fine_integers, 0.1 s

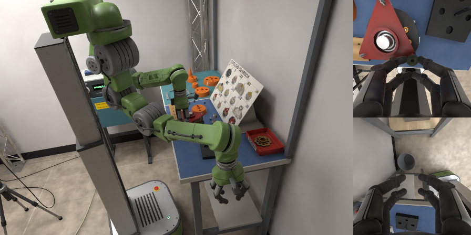R 286 -576 131, 10 -2 -99, -97 24 -10, 25, tips 18 -20 146, 18 21 147, -18 21 147, -18 -20 147. L 332 -91 120, 0 0 -100, -20 -98 1, 20, tips 19 18 147, 18 -18 146, -18 -7 143, -18 6 143. Base. Camera 9 -951 759, 27 79 -56, 92 -38 -11
28592,-57555,13092,-18933,24182,-1131,2497,1834,-2027,14640,1842,2070,14657,-1842,2065,14656,-1842,-2039,14666,33158,-9054,11997,31205,-3163,-29,1995,1898,1800,14652,1842,-1795,14632,-1842,-659,14283,-1842,615,14293,0,0,0

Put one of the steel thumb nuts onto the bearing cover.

28611,-57574,13081,-18941,24193,-1155,2492,1829,-2025,14644,1842,2065,14662,-1842,2061,14661,-1842,-2039,14652,33522,-8247,11943,29383,-11008,-67,519,1872,715,14256,1842,-278,14089,-1842,-256,14050,-1842,208,14047,3,2,-1
